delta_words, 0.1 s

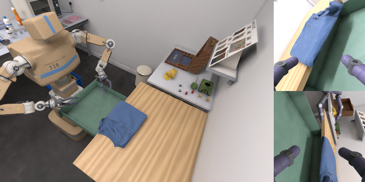R -403 934 675, 89 19 42, 28 -95 -15, 63, tips 0 -40 146, 0 39 147. L -168 930 809, 40 27 -88, -67 73 -9, 70, tips 0 44 146, 0 -43 147. Base. Camera 1795, 8 75 66, 99 -10 0

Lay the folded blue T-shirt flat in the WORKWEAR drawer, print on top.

R right 42 down 10 near 13 tipleft 1 close 1t500499500i500500500 L right 3 down 10 near 6 tipaway 1 cw 5 tipright 4t500500500i500500500 B500500500
